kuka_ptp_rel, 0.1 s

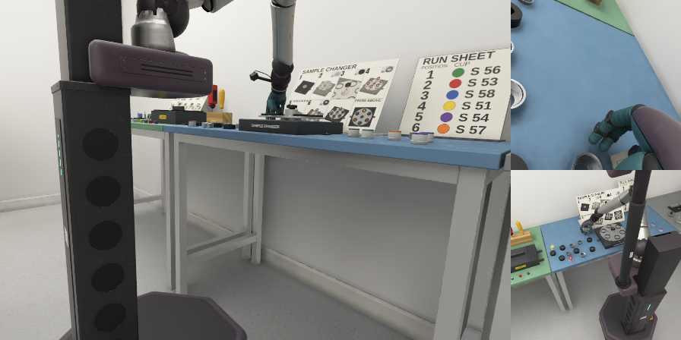R joints 16 58 42 90 -18 16 -39, 592 209 846, -1 0 -100, 54 84 -1, 57, tips 15 11 124, 24 82 125, 7 83 125, -10 40 66, -22 39 59. Torso joints 681. Base. Camera -217 -698 861, 62 77 -17, 78 -62 3

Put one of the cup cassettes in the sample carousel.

PTP_REL {A1 0.05, A2 0.03, A3 0.01, A4 0.02, A5 -0.01, A6 -0.02, A7 -0.04}
